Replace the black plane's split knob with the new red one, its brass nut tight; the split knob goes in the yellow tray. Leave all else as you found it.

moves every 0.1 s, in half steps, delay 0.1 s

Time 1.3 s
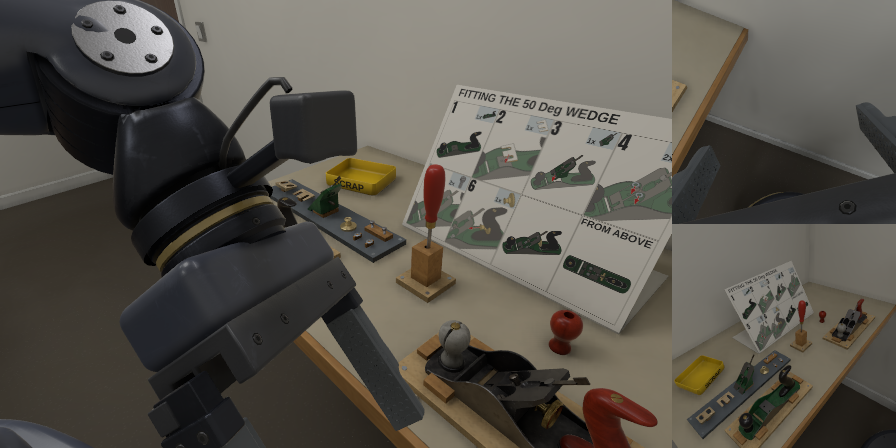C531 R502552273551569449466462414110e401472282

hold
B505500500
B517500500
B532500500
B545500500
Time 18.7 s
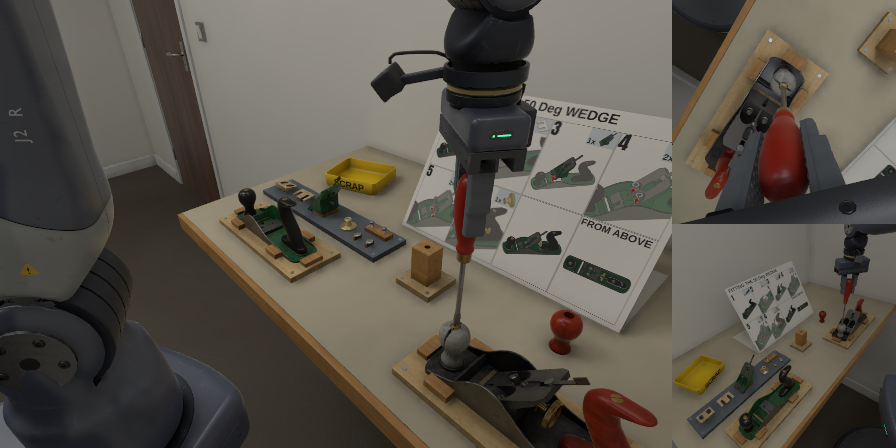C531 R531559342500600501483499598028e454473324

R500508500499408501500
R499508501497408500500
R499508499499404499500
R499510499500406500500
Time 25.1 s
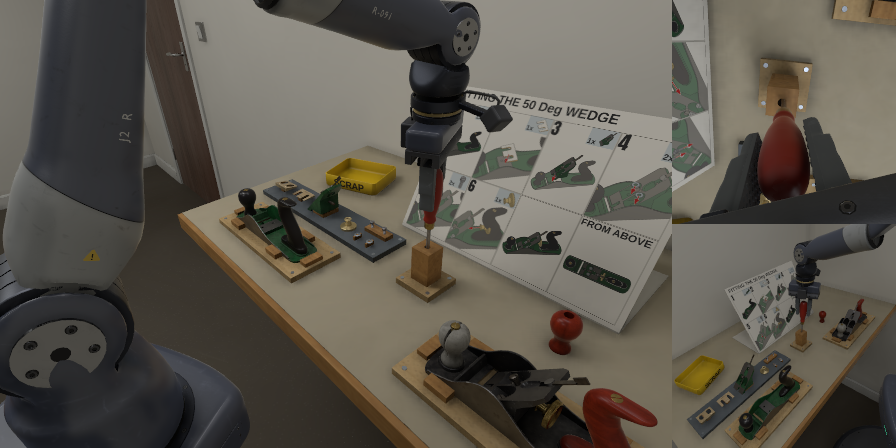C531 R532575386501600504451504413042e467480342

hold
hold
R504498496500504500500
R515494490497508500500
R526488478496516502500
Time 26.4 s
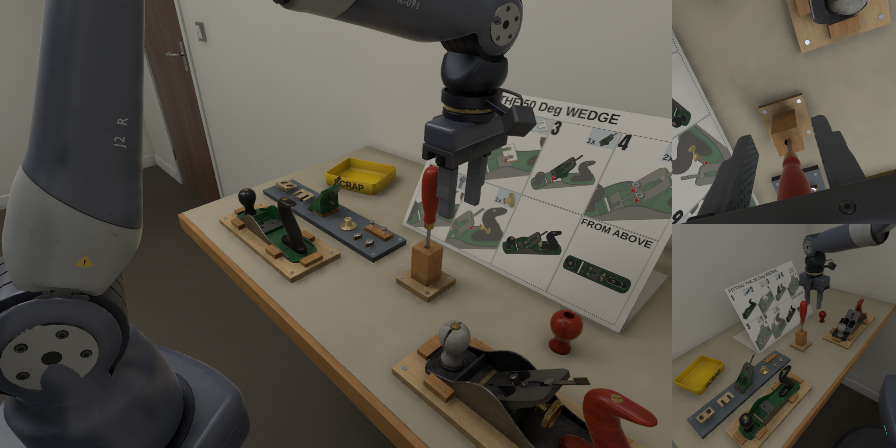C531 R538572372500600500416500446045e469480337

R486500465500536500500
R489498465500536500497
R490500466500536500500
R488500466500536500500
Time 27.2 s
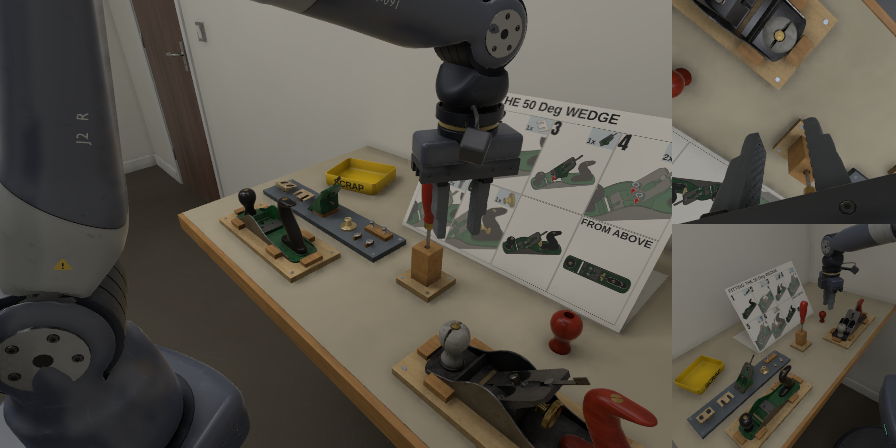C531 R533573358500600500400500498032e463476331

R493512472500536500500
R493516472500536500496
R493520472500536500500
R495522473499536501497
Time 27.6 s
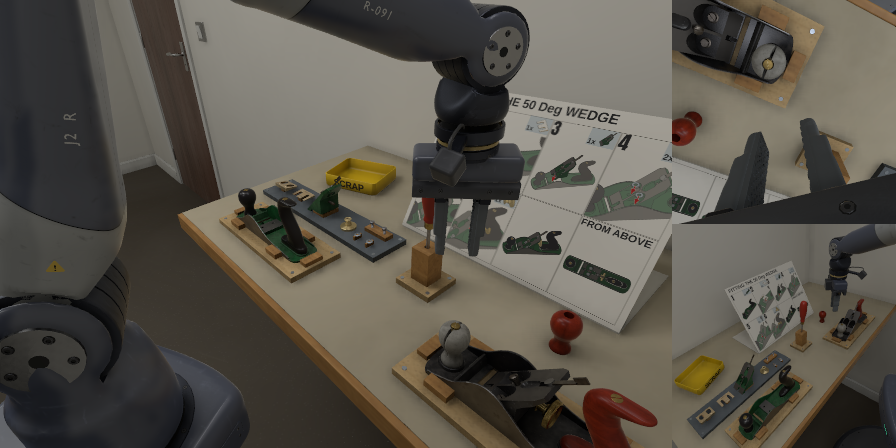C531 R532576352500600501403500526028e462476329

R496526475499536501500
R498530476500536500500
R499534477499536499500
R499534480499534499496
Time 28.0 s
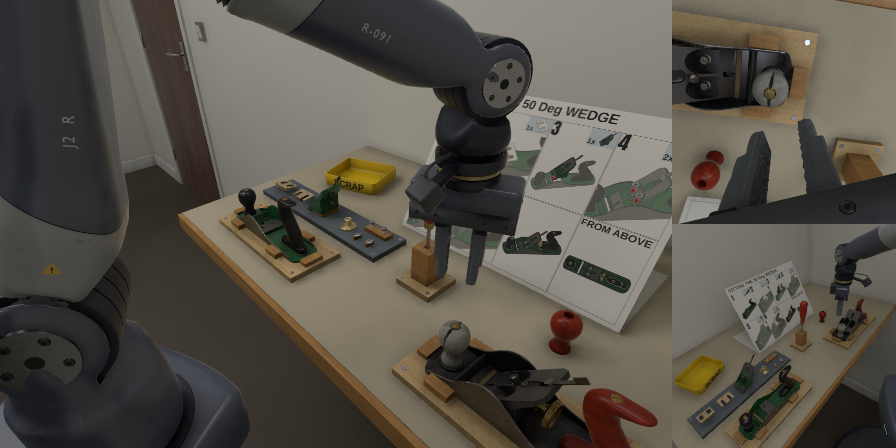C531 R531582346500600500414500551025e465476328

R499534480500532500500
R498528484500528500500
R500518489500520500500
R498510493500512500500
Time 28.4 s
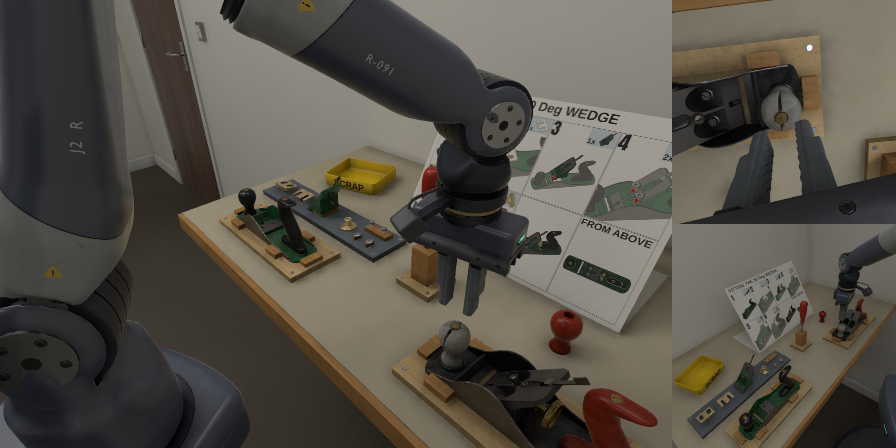C531 R531589343500600500428500569021e468478328

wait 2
R500500500
hold
R500502500500500500497
R499506501
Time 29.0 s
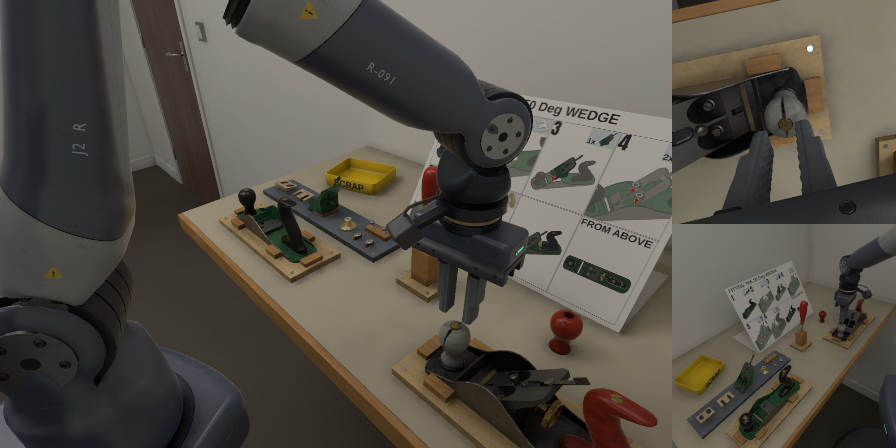C531 R531590342500600500430500572021e468478328

R499508501500498500497
R499508501
R499510501
R499510501
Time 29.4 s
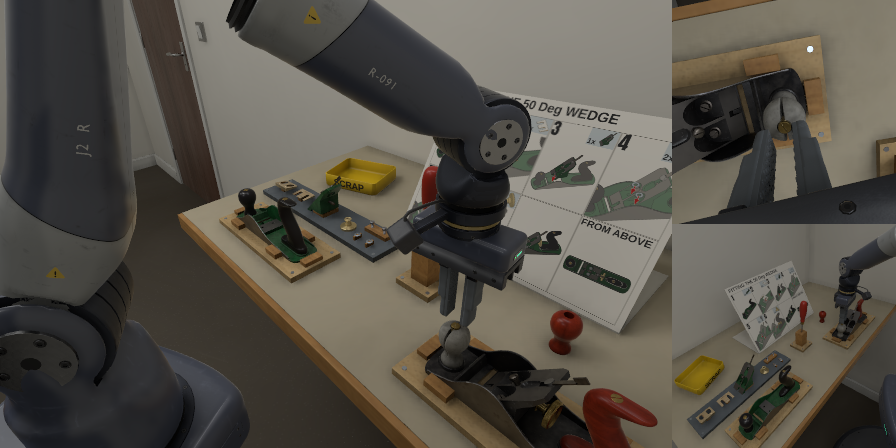C531 R531592342500600500430500571016e469478328

R500510500
R500510500
R500510500
R500510500
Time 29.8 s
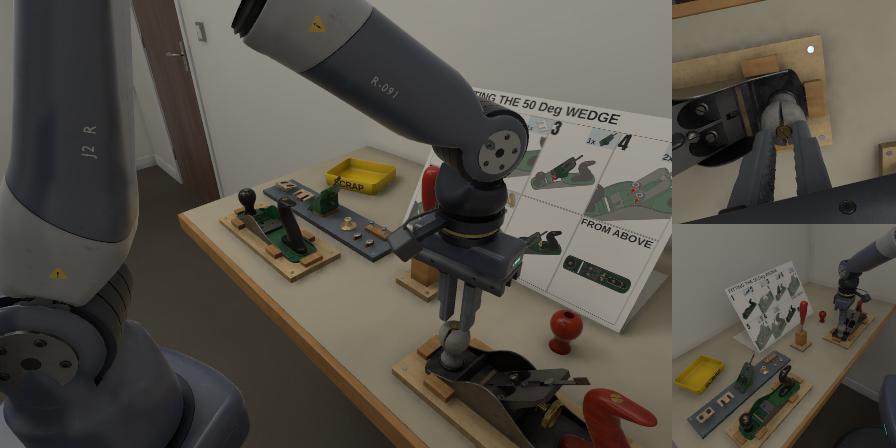C531 R531594343500600500430500571016e471479329

R499508499
R499504499
R500502500
R500502500
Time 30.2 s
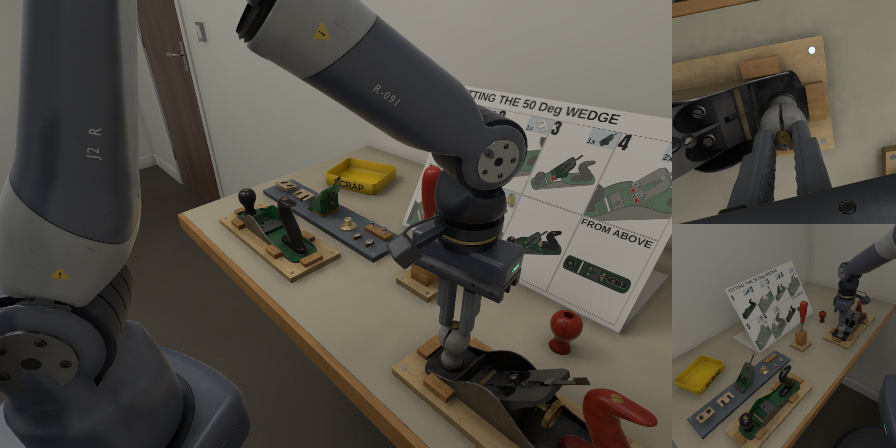C531 R531596343500600500430500571016e472480329

R500500500
hold
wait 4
R497500500
R497500500500506500500
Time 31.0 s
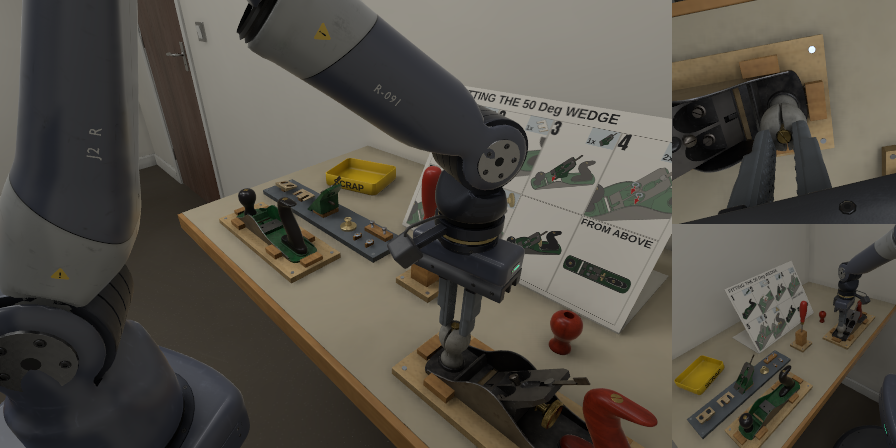C531 R531596343500600500430500571016e472479329

R500500500500542500500
R500500500500578500500
R500500500500594500500
R499500499500596500500
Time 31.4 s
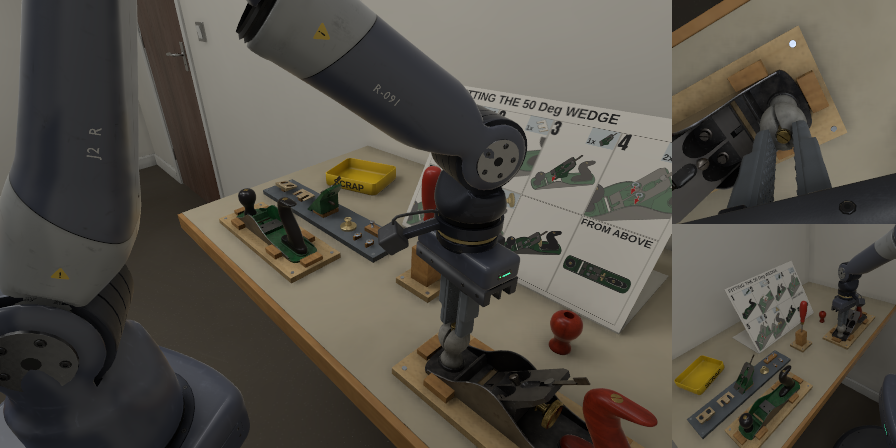C531 R531596343500600500470500595016e471479329

R497500500501600501500
R499500501501600501500
R500500500500598500500
R499500499500598500500
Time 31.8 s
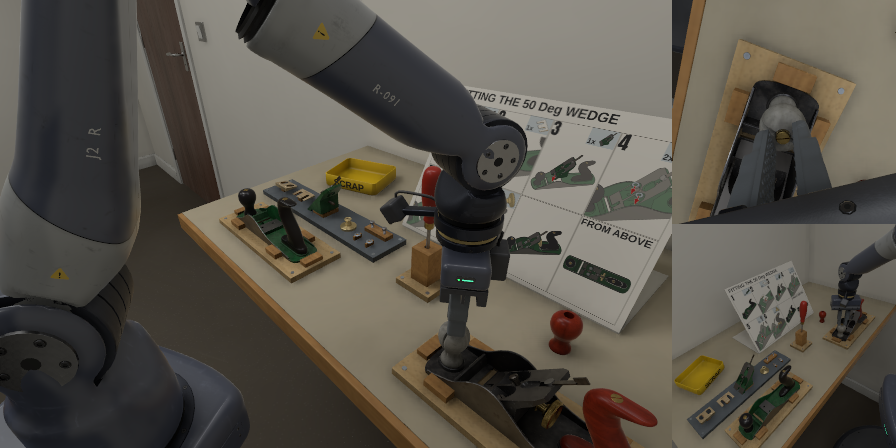C531 R531596343500600500542500591016e471479329

R499500499500600500500
R500500500500600500500
R500500500500600500500
R499500501501598501500
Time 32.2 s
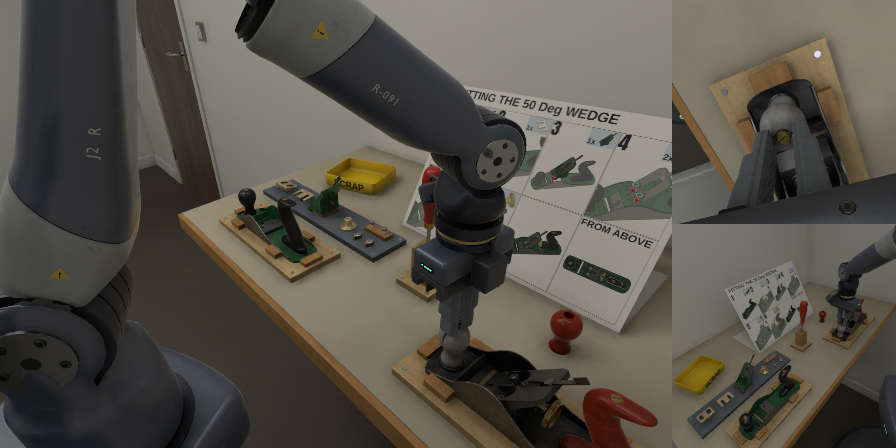C531 R531596342500600500593500538016e471479329

R499500501501598501500
R500500500500598500500
R500500500500598500500
R500500500500600500500
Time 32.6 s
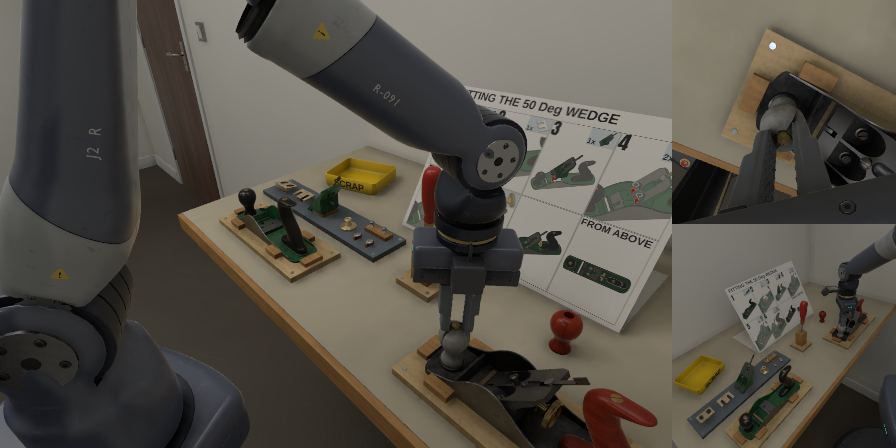C531 R531596343500600500594500466016e471479329

R499500499500600500500
R499500499500592500500
R500502500500558500500
R500502500500522500500
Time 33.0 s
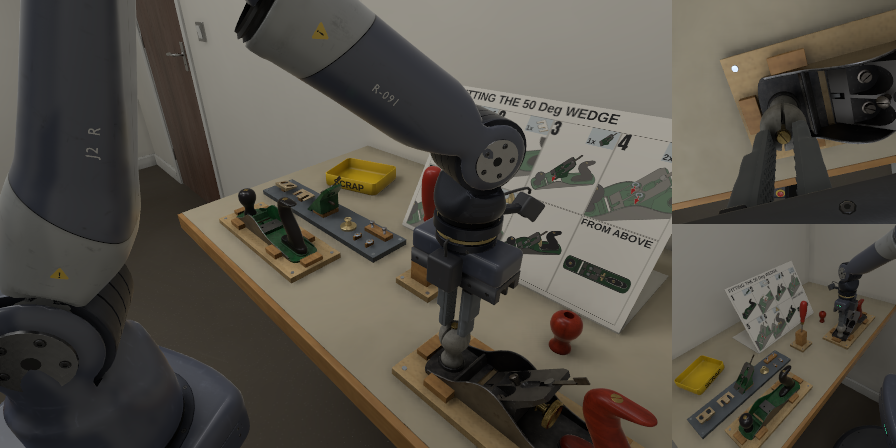C531 R531596342500600500557500418016e471479329

hold
hold
R500502500500498500496
hold
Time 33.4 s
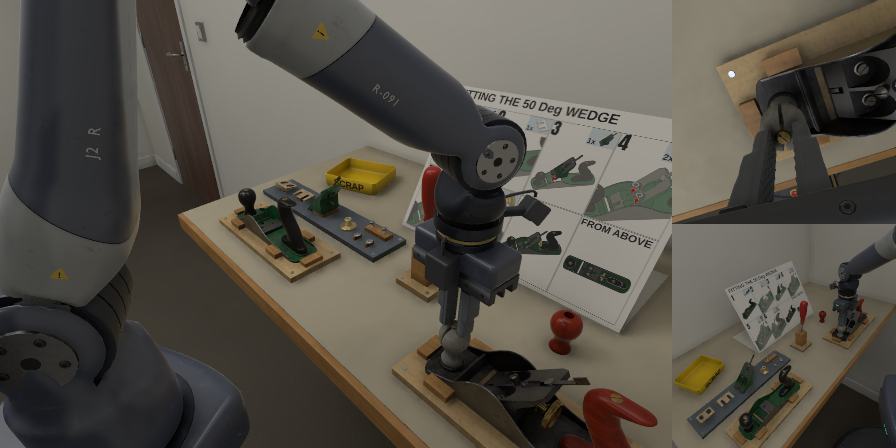C531 R531596342500600500556500417013e471479329

R500502500500498500497
hold
R500502500500500500497
hold
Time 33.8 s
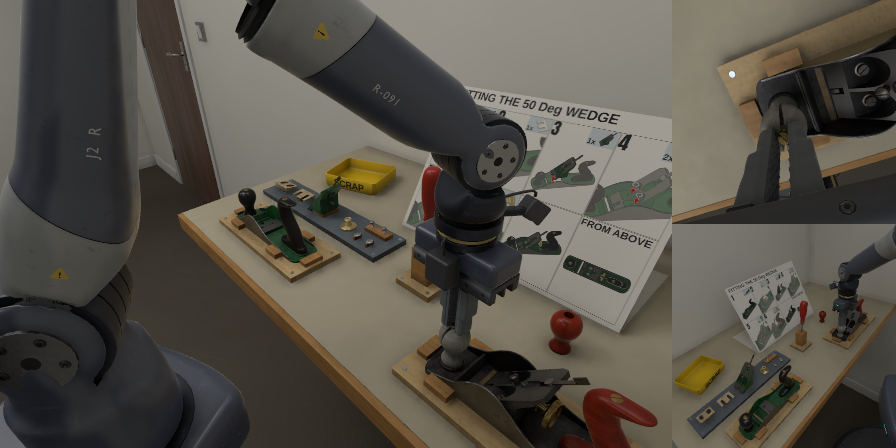C531 R531596343500600500556500417010e472479329

R499502499500490500500
R499502499500454500500
R500502500500414500500
R500502500500394500500
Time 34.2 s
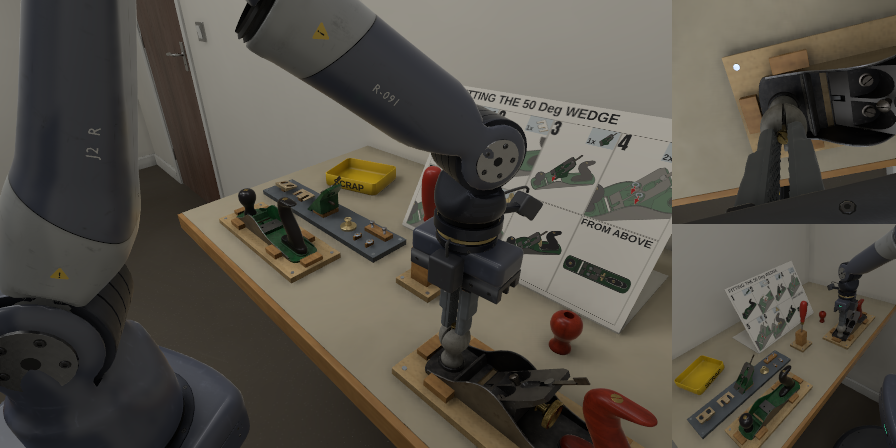C531 R531596343500600500579500439010e472479329

R500502500500390500500
R499502499500390500500
R500502500500388500500
R500502500501390499500
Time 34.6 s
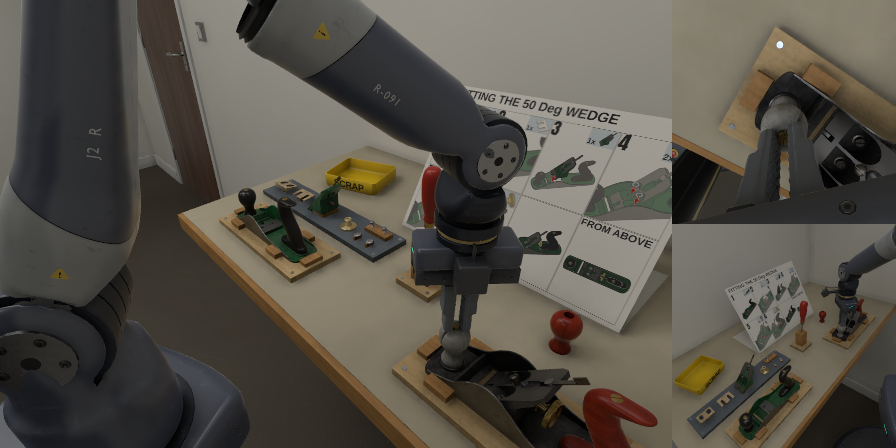C531 R531596343500600500599500515010e472480329

R500502500501390499500
R500502500500390500500
R500502500499390499500
R500502500501390499500
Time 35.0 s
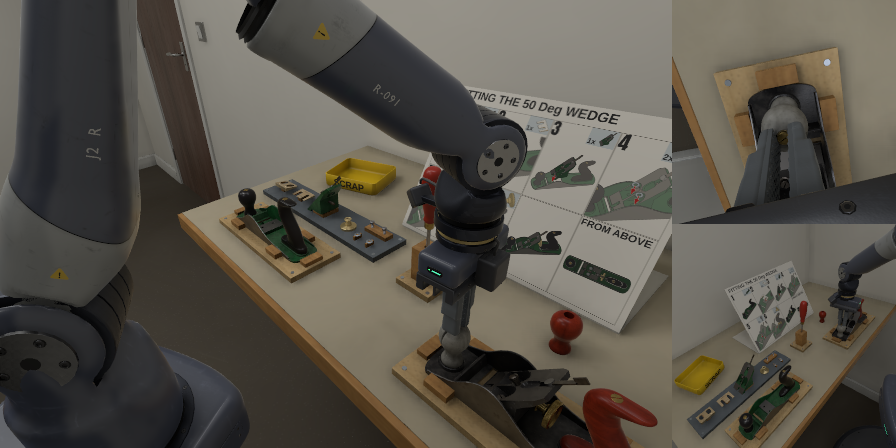C531 R531596342500600500557500582010e471479329

R500502500500390500500
R500502500500388500500
R500502500500390500500
R500502500501390499500
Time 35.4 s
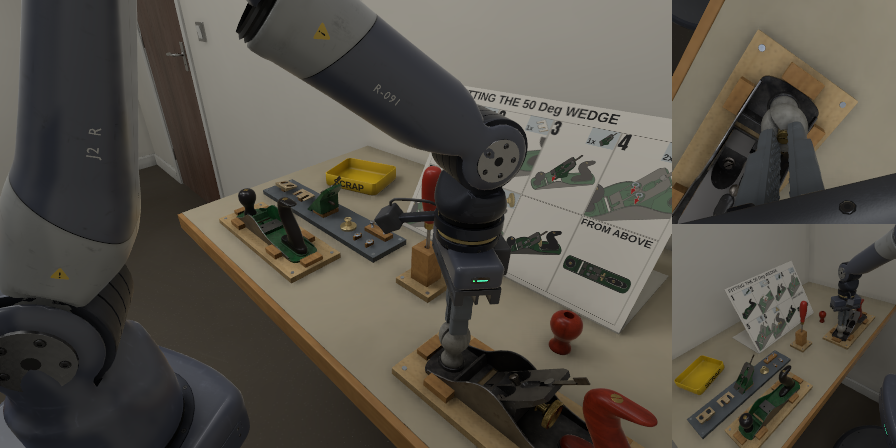C531 R531596342500600500480500598010e472480329

R499502501500392500500
R497502500500390500500
R499502499500390500500
R499502499500390500500
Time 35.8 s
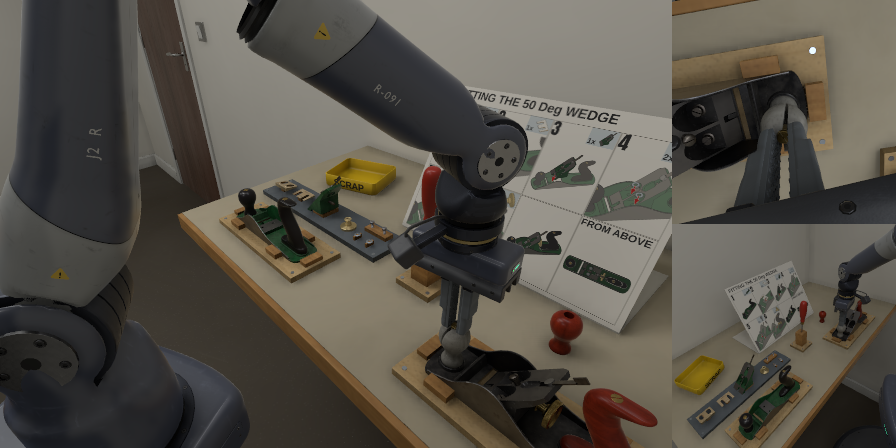C531 R531596343500600500416500554010e472480329

R500502500500388500500
R500502500501390499500
R500502500501390499500
R500502500499390499500
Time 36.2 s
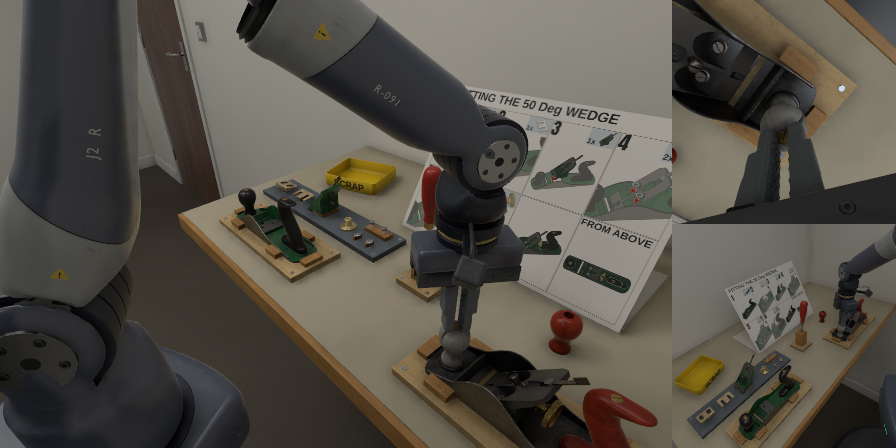C531 R531596343500600500403500477010e472480329

R500502500499390499500
R500500500500390500500
R500500500501388499500
R500500500501390499500
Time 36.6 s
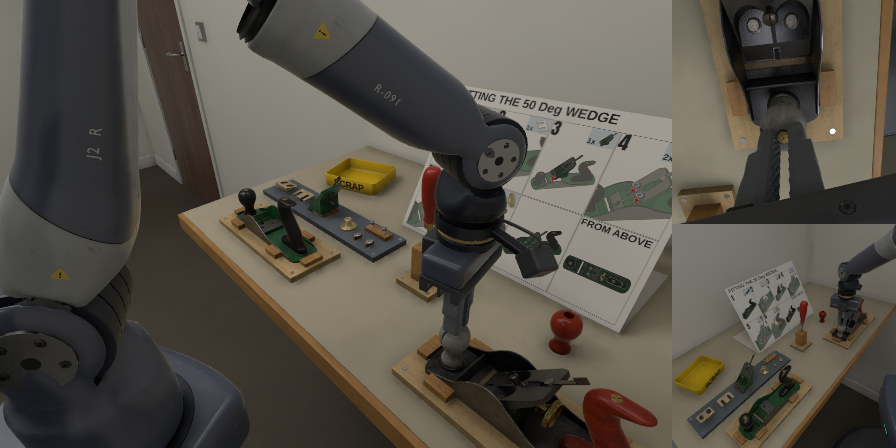C531 R531596343500600500451500413010e471479329

R500502500500400500500
R500502500500436500500
hold
hold
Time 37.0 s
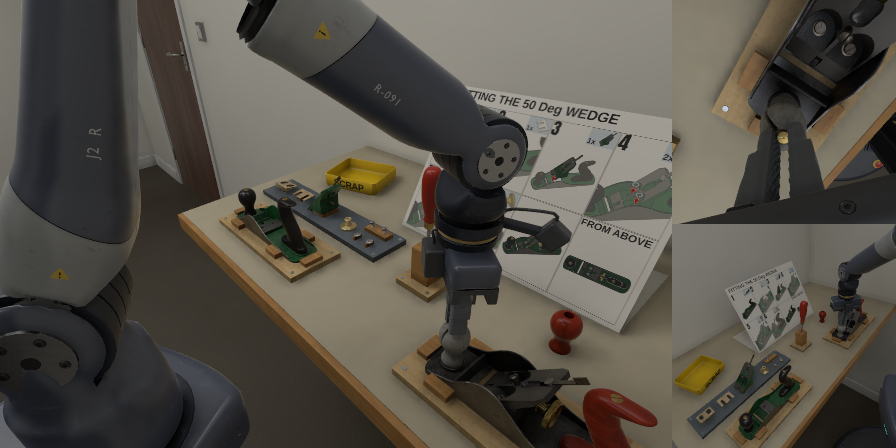C531 R531596342500600500497500400010e472480329

hold
R500500500500500500500
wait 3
R500500500500500500505
hold
hold
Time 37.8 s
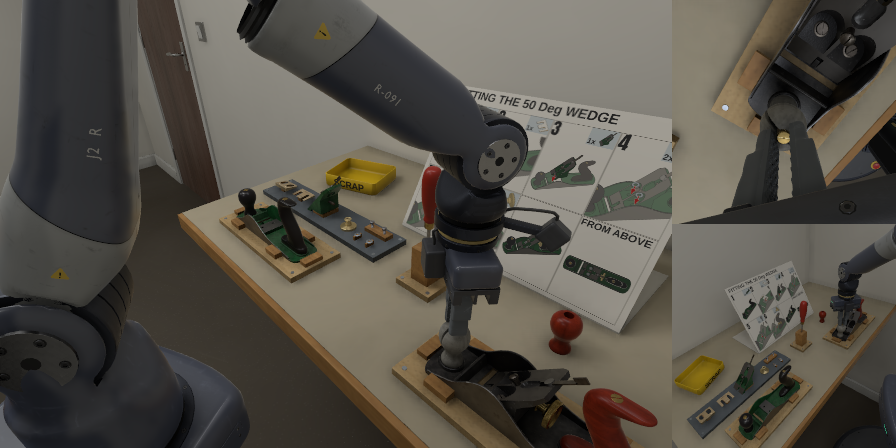C531 R531596342499600500497500400015e472480329

hold
R500500500500518500500
R500500500500560500500
R500500500500594500500
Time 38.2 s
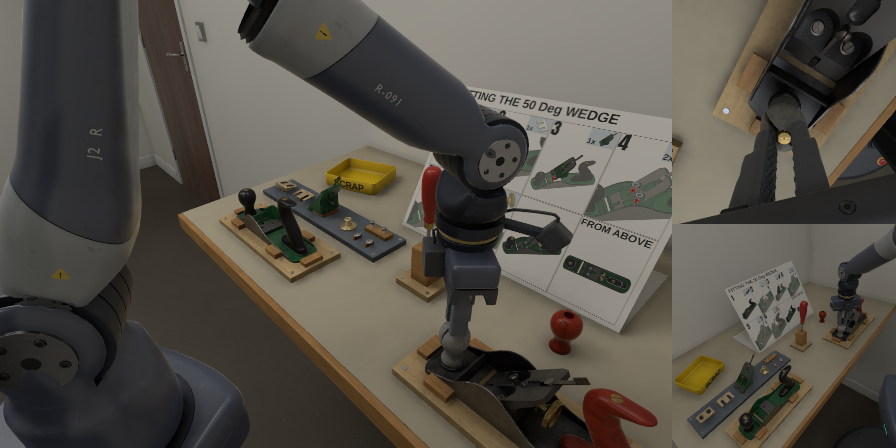C531 R531596343499600500478500402015e472480329

R499500499500608500500
R497500500500610500500
R499500501500610500500
R500500500500610500500
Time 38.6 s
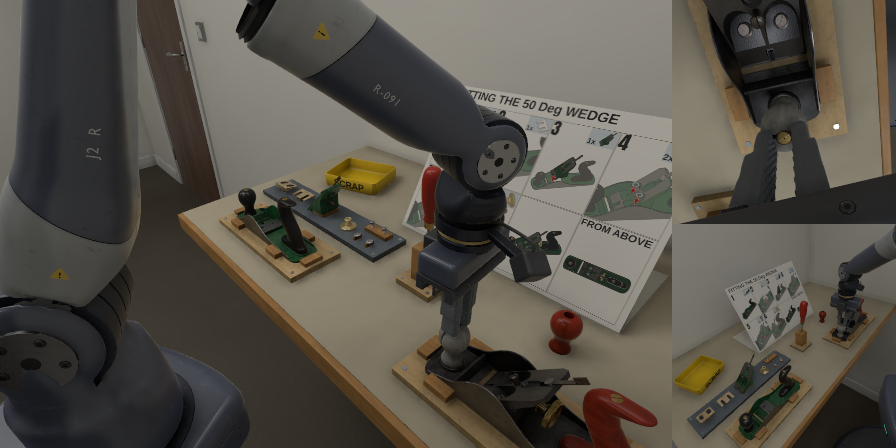C531 R531596343500600500414500449015e471479329

R500500500499612501500
R499500499499608501500
R500500500500608500500
R499500499500610500500
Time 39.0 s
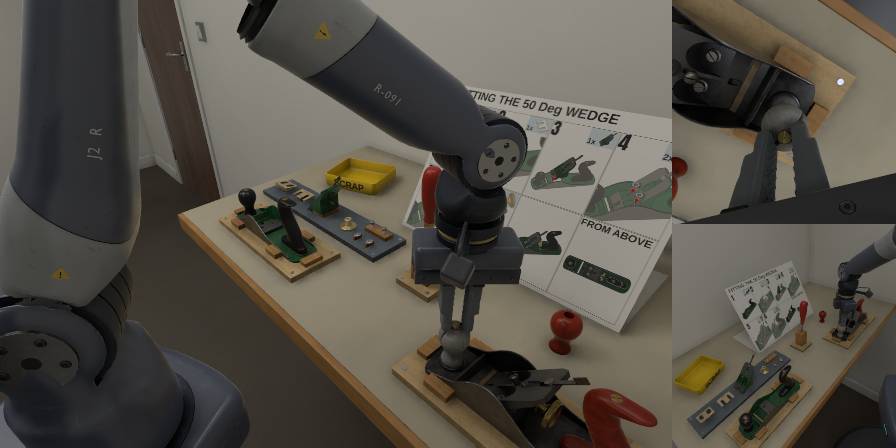C531 R531596342500600500404500528015e472480329

R499500501501610501500
R499500501501610501500
R500500500500610500500
R499500499500610500500
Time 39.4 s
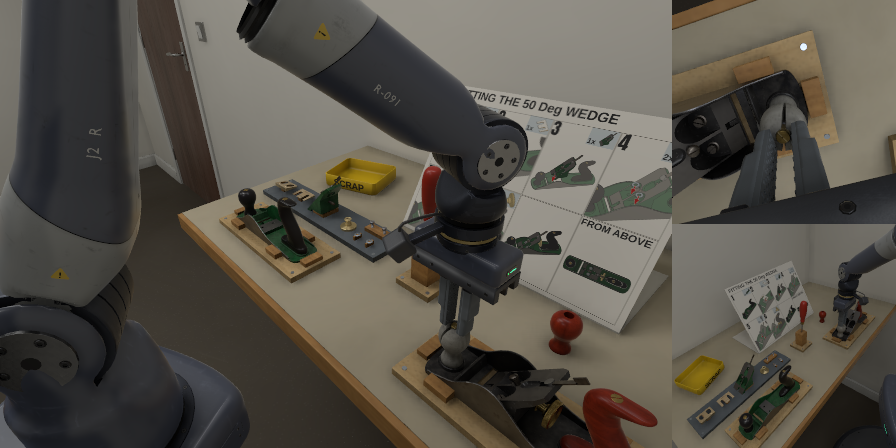C531 R531596343500600500455500590015e472479329

R499500499500612500500
R499500499500610500500
R500500500500610500500
R500500500501610501500
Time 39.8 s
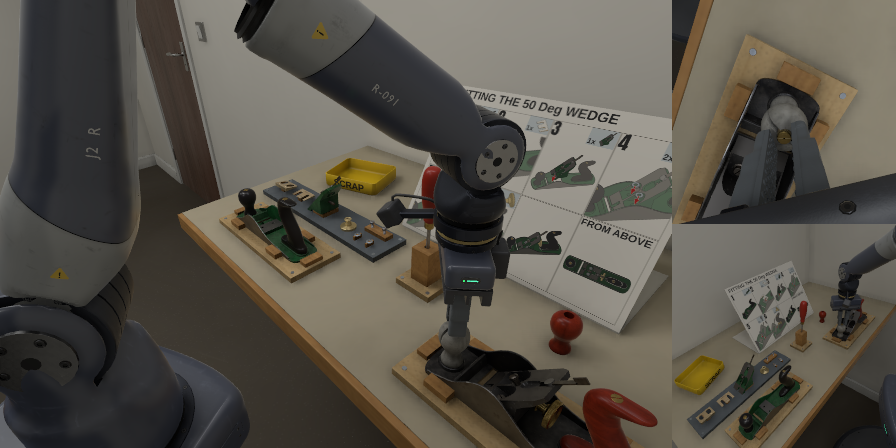C531 R531596342500600500536500593015e471479329

R500500500501608501500
R499500501500610500500
R499500501499610501500
R497500500500610500500
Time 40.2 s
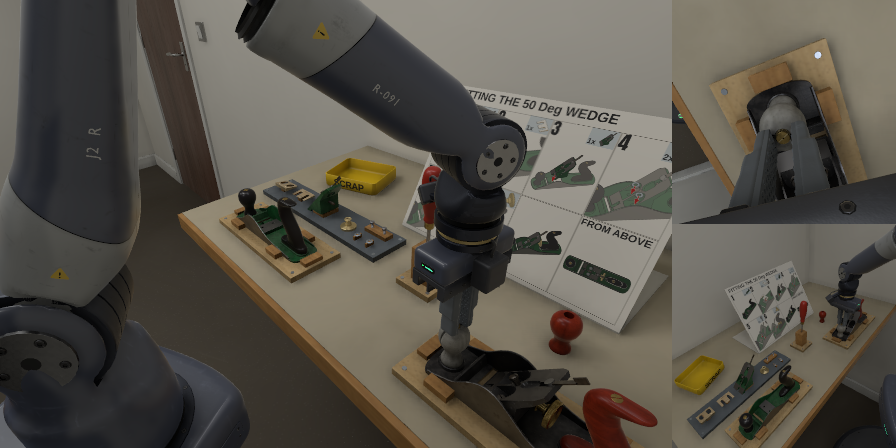C531 R531596343500600500593500537015e472480329

R499500499500610500500
R500500500500612500500
R500500500500610500500
R500500500500610500500
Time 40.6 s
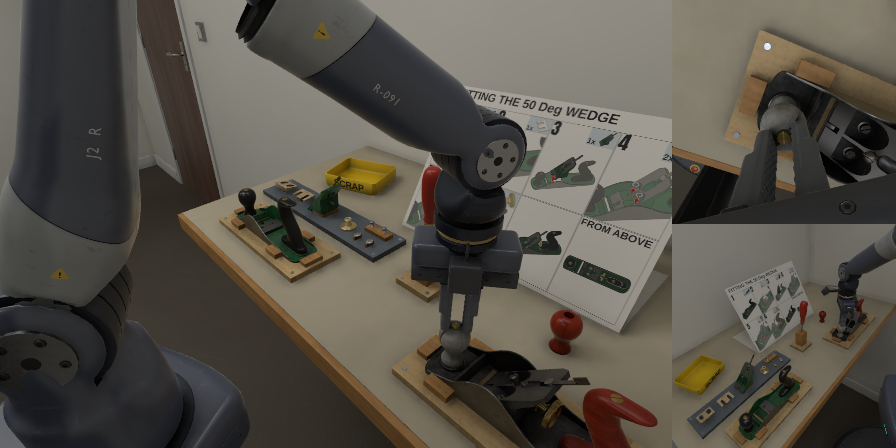C531 R531596342500600500591500458015e471479329

R500500500501612501500
R500500500500592500500
R499500499500548500500
R497500500500514500500
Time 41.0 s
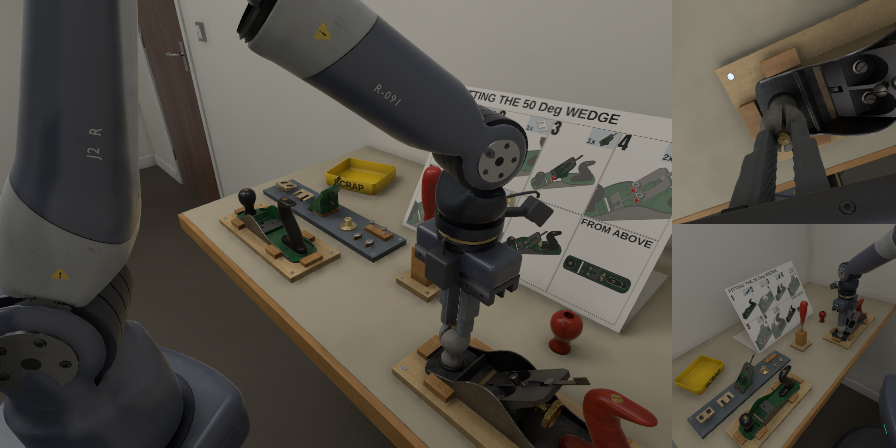C531 R531596343500600500548500412015e472479329

R499500501500502500500
hold
R500500500
R499500499500500500496
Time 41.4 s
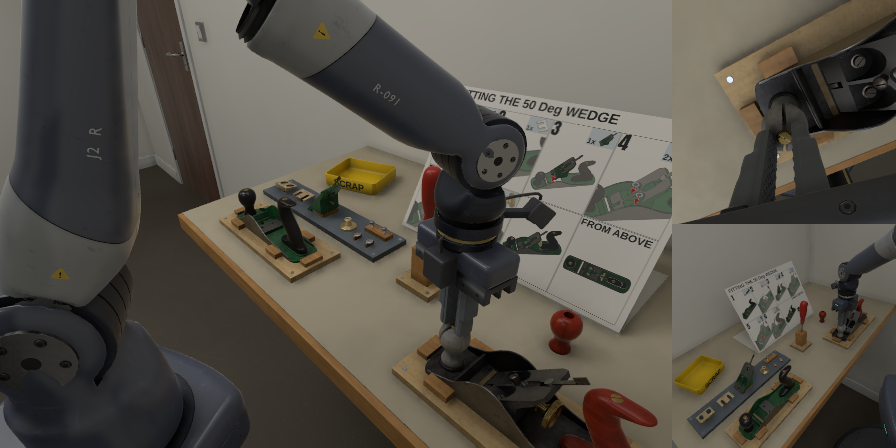C531 R531596343500600500547500412015e471479329

hold
hold
R500500500500500500497
hold
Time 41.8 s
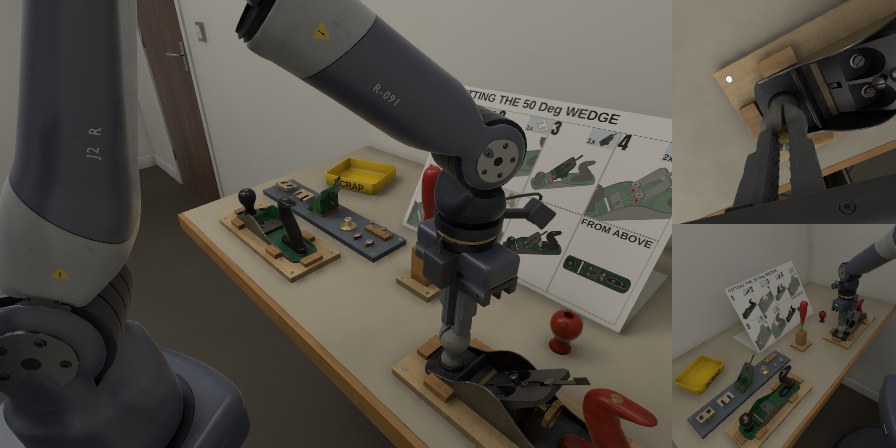C531 R531596342500600500547500412010e471479329

hold
R500500500500482500500
R500500500500440500500
R500500500501406499500
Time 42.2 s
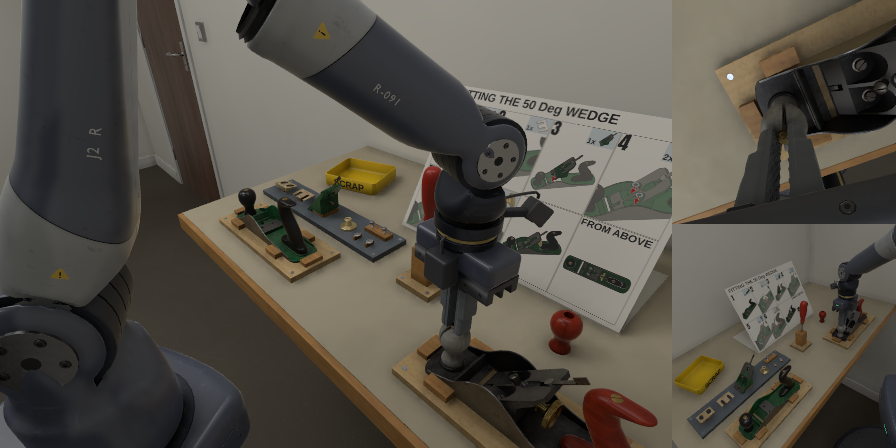C531 R531596343500600500564500423010e472480329

R499500499501394499500
R499500499500390500500
R499500499500390500500
R500500500500390500500
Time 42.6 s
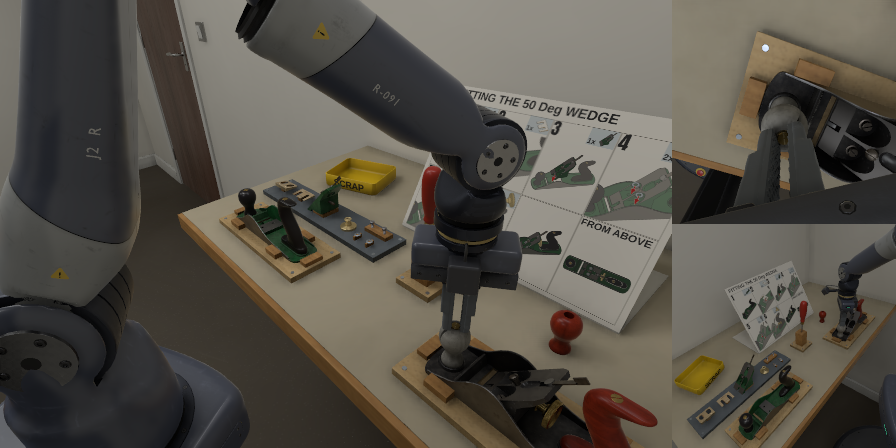C531 R531596343500600500600500493010e471479329

R500500500499390499500
R500500500499390499500
R500500500501390499500
R500500500501392499500
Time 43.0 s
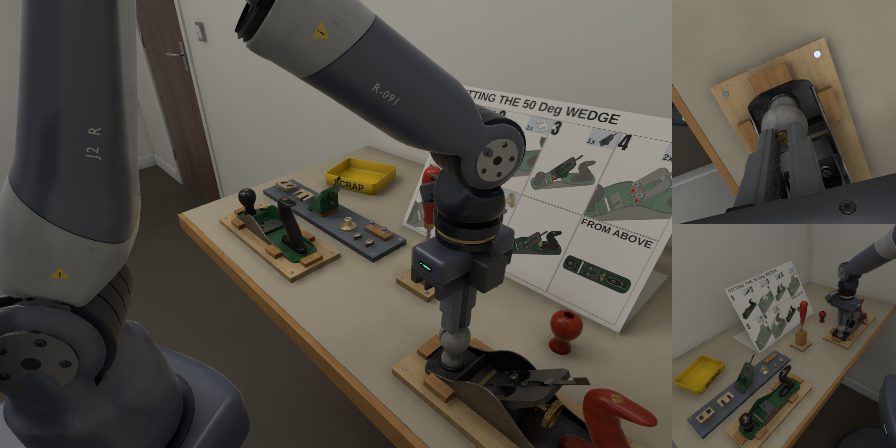C531 R531596343500600500573500569010e471479329

R500500500500392500500
R500500500500390500500
R500500500500390500500
R500500500501388499500
